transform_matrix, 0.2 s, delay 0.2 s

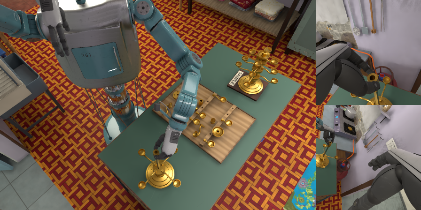R 287 -30 1455, 0 0 -100, 100 0 0, 96, tips 15 -12 123, 21 106 124, 4 106 125. L 590 200 1120, -6 -52 -85, -100 10 0, 10, tips 16 -28 124, 16 -61 125, 7 -45 63. Base. Camera 909 209 1939, -54 3 -84, 15 99 -7
right matrix: -0.001 1.000 0.000 0.287 1.000 0.001 0.000 -0.030 0.000 0.000 -1.000 1.455; gripper: 0.096; thumb: 0.015 -0.012 0.123; index: 0.021 0.106 0.124; middle: 0.004 0.106 0.125
left matrix: -0.082 -0.995 -0.055 0.590 -0.848 0.099 -0.520 0.200 0.523 0.004 -0.852 1.120; gripper: 0.010; thumb: 0.016 -0.028 0.124; index: 0.016 -0.061 0.125; middle: 0.007 -0.045 0.063
base: 0.000 0.000 0.000

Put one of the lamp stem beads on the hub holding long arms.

left matrix: -0.081 -0.995 -0.056 0.589 -0.848 0.099 -0.521 0.200 0.524 0.005 -0.852 1.070; gripper: 0.000; thumb: 0.018 -0.043 0.120; index: 0.018 -0.046 0.121; middle: 0.007 -0.045 0.064
